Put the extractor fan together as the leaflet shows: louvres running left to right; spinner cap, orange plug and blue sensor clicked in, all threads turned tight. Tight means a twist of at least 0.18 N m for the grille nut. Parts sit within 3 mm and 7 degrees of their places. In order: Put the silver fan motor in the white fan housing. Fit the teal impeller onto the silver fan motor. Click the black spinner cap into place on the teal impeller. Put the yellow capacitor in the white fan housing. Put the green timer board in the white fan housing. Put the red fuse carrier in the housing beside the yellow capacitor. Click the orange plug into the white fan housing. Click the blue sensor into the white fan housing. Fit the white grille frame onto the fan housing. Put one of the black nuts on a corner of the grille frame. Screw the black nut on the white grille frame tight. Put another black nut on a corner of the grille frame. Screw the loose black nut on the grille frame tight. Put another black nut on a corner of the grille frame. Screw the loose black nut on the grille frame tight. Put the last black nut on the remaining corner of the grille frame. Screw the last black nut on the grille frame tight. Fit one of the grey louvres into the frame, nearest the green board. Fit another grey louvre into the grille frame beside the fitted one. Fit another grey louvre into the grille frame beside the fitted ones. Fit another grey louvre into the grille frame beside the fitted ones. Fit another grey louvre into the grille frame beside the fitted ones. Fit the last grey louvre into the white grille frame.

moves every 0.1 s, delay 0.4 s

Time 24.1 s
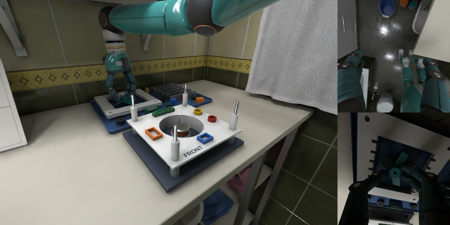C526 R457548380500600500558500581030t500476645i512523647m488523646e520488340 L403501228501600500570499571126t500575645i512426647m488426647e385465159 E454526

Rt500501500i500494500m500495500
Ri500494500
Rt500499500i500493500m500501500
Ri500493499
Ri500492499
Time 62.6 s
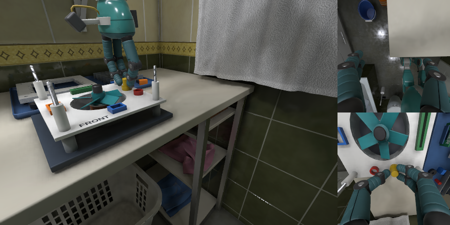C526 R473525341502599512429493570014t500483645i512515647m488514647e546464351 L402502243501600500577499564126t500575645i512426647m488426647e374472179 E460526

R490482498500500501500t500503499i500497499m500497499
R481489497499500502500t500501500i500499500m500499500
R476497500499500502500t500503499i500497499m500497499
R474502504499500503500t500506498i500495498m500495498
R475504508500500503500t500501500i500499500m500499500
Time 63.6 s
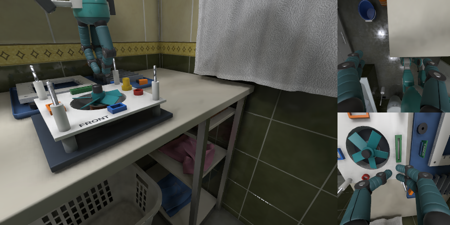C526 R459519343497599510430491570008t500487644i512513646m488512646e536463351 L402502243501600500577499564126t500575645i512426647m488426647e374472179 E460526

R480512512502500503500
R480514511500500502500
R479511511497500499500
R480510510493500495500
R485506506492500493500
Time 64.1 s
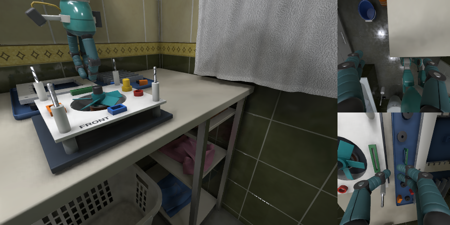C526 R447524350491599512430485570013t500485645i512514647m488514646e528467350 L402503243501600500577499564126t500575645i512426647m488426647e374472179 E460526

R492504502493500494500
R497503500496500497500
R499503500499500499500
R500503500
R500503500
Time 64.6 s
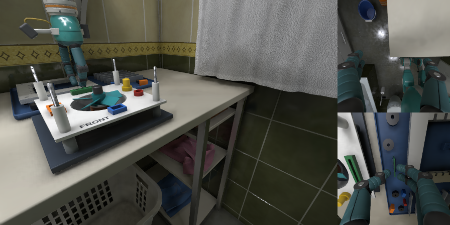C526 R438529354498600502429497571013t500485645i512514647m488514646e515471346 L402503243501600500577499564126t500575645i512426647m488426647e374472179 E460526

hold
R500501500
hold
hold
hold
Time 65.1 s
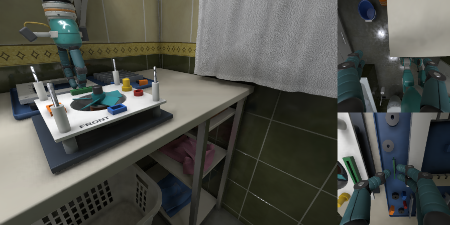C526 R438531354500600500429500571013t500485645i512514647m488514646e512472345 L402503243501600500577499564126t500575645i512426647m488426647e374472179 E460526

R500504503
R500507505
R500509504
R500508502
R501506501
hold
R500500500
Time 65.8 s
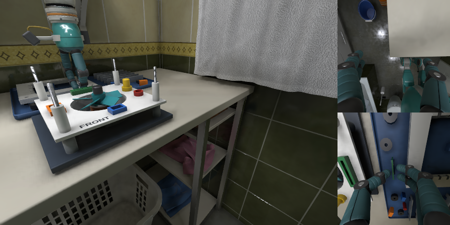C526 R438533356500600500429500571013t500485645i512514647m488514646e512473344 L402503243501600500577499564126t500575645i512426647m488426647e374472179 E460526

Rt500504500i500496500m500496500
Ri500495500m500495500
Rt500505500i500495500
Rt500505500i500495500m500495500
Rt500499500i500495500m500495500
Rt500499500i500495500m500495500
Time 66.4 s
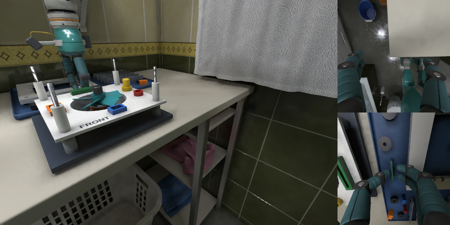C526 R438535356500600500429500571012t500485645i512514647m488514647e512474344 L402503243501600500577499564126t500575645i512426647m488426647e374472179 E460526

R500499501t500503499i500499499m500499499
R500493500t500508497i500498498m500498498
R501487499t500511496i500496497m500496497
R504487494503500502500i500494497
R508490488505500505500t500507497m500494497e521491509
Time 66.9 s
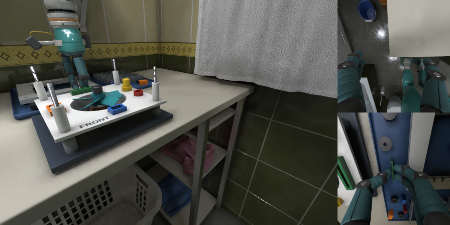C526 R438535356500600500429500571002t500488646i512506647m488507647e512474344 L402503243501600500577499564126t500575645i512426647m488426647e374472179 E460526

R512490484506500506500
R514489482506500505500m500494498
R513486482
R512485483
R511483484498500498500
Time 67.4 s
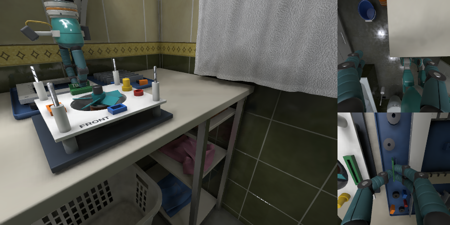C526 R439530354496600504429495570000t500491645i512507646m488507646e517471346 L402503243501600500577499564126t500575645i512426647m488426647e374472179 E460526

R511483485496500497500
R511484485495499496500
R511485485494500495500
R509486487495500496500
R507490490497500497500
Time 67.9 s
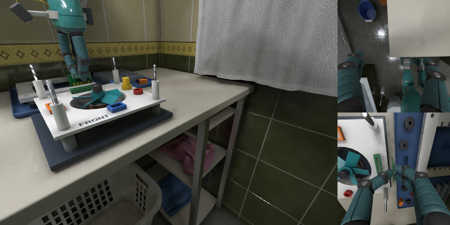C526 R446521344493599509430488570000t500491645i512507646m488507646e525466349 L401502243501600500577499564126t500575645i512426647m488426647e374471179 E460526

R504497494498500498500
R501502499
R500504500
R500503500
R500502500
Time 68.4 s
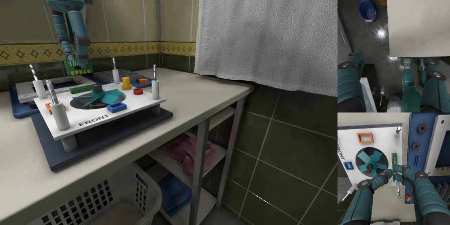C526 R452514337499600501429499570000t500491645i512507646m488507646e526463349 L402502243501600500577499564126t500575645i512426647m488426647e374471179 E460526

hold
R500501500
hold
hold
hold
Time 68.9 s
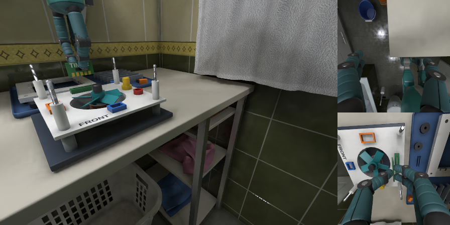C526 R452515337500600500429500570000t500491645i512507646m488507646e526463349 L402502243501600500577499564126t500575645i512426647m488426647e374471179 E460526

R499504502502500501500
R498508505503500503500
R498510506503500503500
R499510505503500503500
R499509503502500502500
R499508501
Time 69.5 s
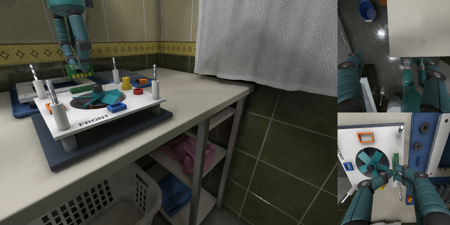C526 R452516337499600502429498570000t500491645i512507646m488507646e526464349 L402502243501600500577499564126t500575645i512426647m488426647e374471179 E460526

R500507500
R500506500
R500504500
R500502500
hold
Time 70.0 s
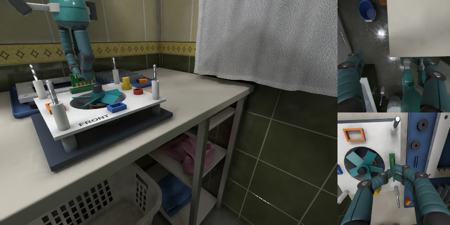C526 R451521339495600505429493570000t500491645i512507646m488507646e528466350 L402502243501600500577499564126t500575645i512426647m488426647e374471179 E460526

hold
R500503500
R500505500t500505498i500495498m500496498e501499500
R500504500t500502499i500498499m500498499
Rt500499500i500501500m500501500
Rt500498500i500502500m500502500
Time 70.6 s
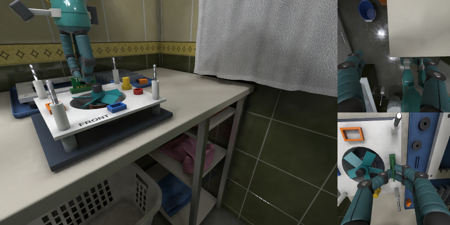C526 R451523339495600505429493570000t500491645i512507646m488507646e528467350 L402502243501600500577499564126t500575645i512426647m488426647e374471179 E460526

Rt500497500i500504500m500503500
Rt500497500m500503500
Rt500498500i500503500m500503500
Ri500502500
R500499500i500502500m500502500
R500490500t500499500
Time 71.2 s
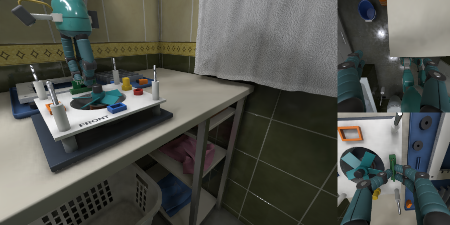C526 R451524339495600505429493570003t500489645i512509646m488509646e528467350 L402502243501600500577499564126t500575645i512426647m488426647e374472179 E460526

R500480502500502500500t500496500i500504500m500504500
R504481512500513501500
R508489523500526503500
R510500530501536505500
R510509533501540506500e516501502
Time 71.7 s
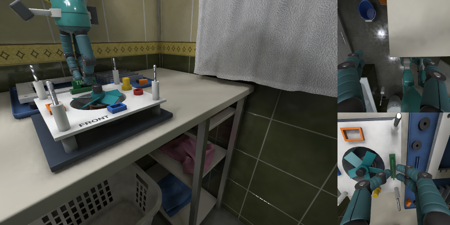C526 R451521339495600505429493570009t500486645i512513646m488512646e528466350 L402502243501600500577499564126t500575645i512426647m488426647e374472179 E460526

R509516534501542506500
R508519534500542506500
R507518536499542506500
R507514539498542506500
R508510540497542505500
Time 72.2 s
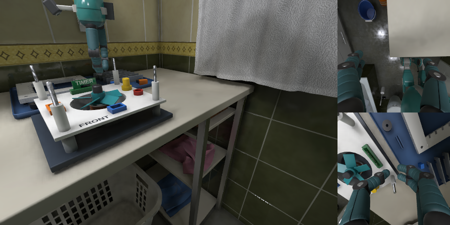C526 R455520353492599509480489597016t500483645i512516646m488516646e534465350 L402502243501600500577499564126t500575645i512426647m488426647e374472179 E460526

R507506540497542504500e495502500
R503504538496539502500e486500499
R499502534495534500500
R498502525495525499500
R497500515496515499500
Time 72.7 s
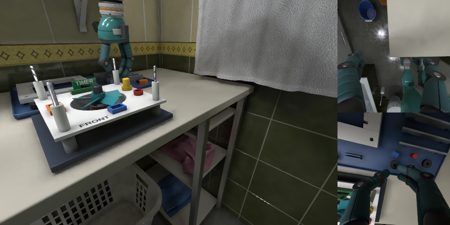C526 R459528374491599512557495582016t500483645i512516646m488516646e538470351 L402502243501600500577499564126t500575645i512426647m488426647e374472179 E460526

R498501507498507499500
R500503502500502499500
R500504500
R500503500
hold
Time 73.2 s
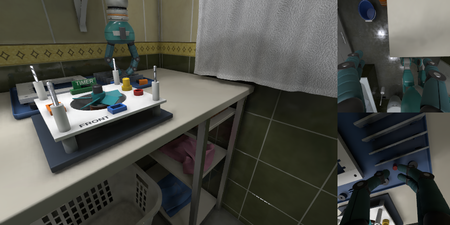C526 R459529388496600506589501546016t500483645i512516646m488516646e528471349 L402502243501600500577499564126t500575645i512426647m488426647e374472179 E460526

hold
hold
R500506500
R499512500
R499513500
R500510501
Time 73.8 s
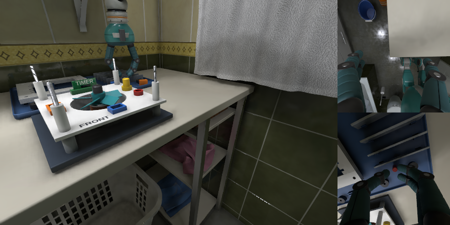C526 R459530388497600506589500546016t500483645i512516646m488516646e527471349 L402502243501600500577499564126t500575645i512426647m488426647e374472179 E460526

R500506501
hold
hold
Rt500504500i500496500m500497500
Rm500496500
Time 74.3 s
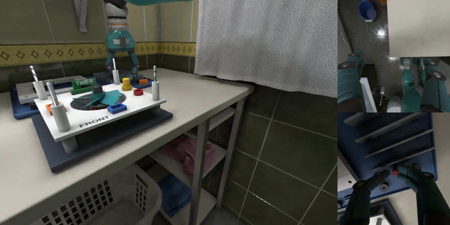C526 R459535388497600506589500546016t500483645i512516646m488516646e526474349 L402502243501600500577499564126t500575645i512426647m488426647e374472179 E460526

Rt500504500i500496500
Rt500504500i500495500m500496500
Rt500504500m500496500
Rt500504500i500495500m500496500
Rt500499500i500495500m500498500
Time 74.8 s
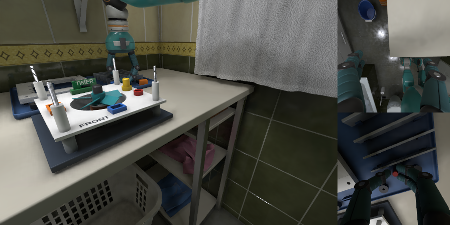C526 R458536388497600506589500546010t500486645i512513646m488513646e526474349 L402502243501600500577499564126t500575645i512426647m488426647e374472179 E460526

Rt500503499i500498499
Rt500506497i500497498m500496498
Rt500509497i500497498
Rt500506497
R500496499t500505498m500496498
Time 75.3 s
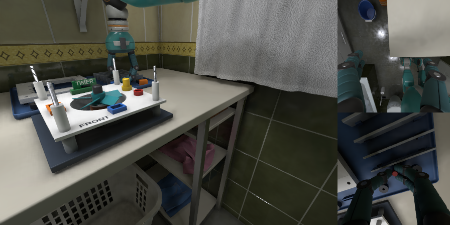C526 R458536388497600506589500546004t500488646i512508647m488510647e526474349 L402502243501600500577499564126t500575645i512426647m488426647e374472179 E460526

R502492498i500496498m500495498
R508489491500497501500t500505498
R515489482499494501500
R523490471499491500500m500494498e537490505
R528489464499489500500t500506498
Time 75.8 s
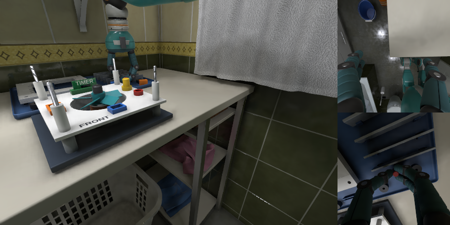C526 R458534388497600506589500546002t500491645i512508646m488510646e526474349 L402502243501600500577499564126t500575645i512426647m488426647e374472179 E460526

R530486460498488501500t500507497i500495498
R528483458498488500500m500493497
R522484455498488499500
R516485452499487499500
R511485451499488499500
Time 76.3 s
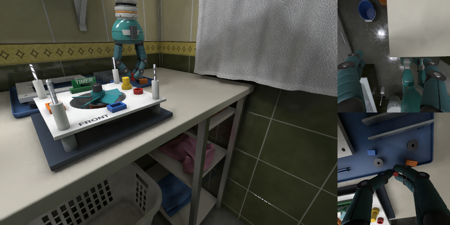C526 R469523370495600505581501559001t500491645i512508646m488510646e541464347 L401497239501600500576499564126t500575645i512426647m488426647e373466175 E460526

R509486451500488499500e508490498
R507487453500489500500e503488498
R506488458500490500500e501492499
R504491469500493500500
R503496480500496500500
